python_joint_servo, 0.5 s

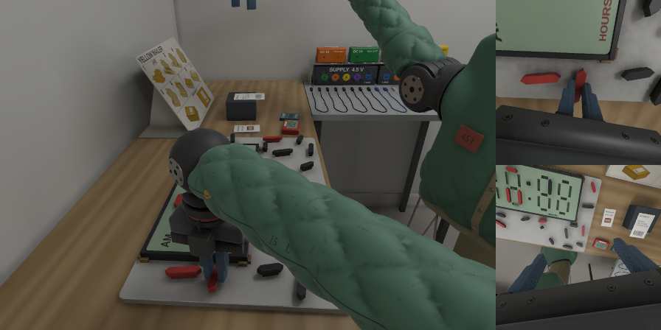R joints -4 126 31 110 -47 98 -146, 555 -419 408, 0 0 -100, 0 -100 0, 110. L joints 96 31 -92 100 95 -90 -56, 771 38 39, 0 0 -100, -82 57 0, 13. Torso joints 465. Camera 832 403 450, -28 -82 -50, -94 33 -3
right.servo_j([-0.067, 2.196, 0.545, 1.912, -0.829, 1.712, -2.543])
right.gripper.move(0.110)
left.servo_j([1.684, 0.549, -1.607, 1.752, 1.664, -1.571, -0.975])
left.gripper.move(0.013)
torso.move(0.465)

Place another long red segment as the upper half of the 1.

left.servo_j([1.712, 0.496, -1.581, 1.707, 1.697, -1.608, -1.230])
left.gripper.move(0.000)
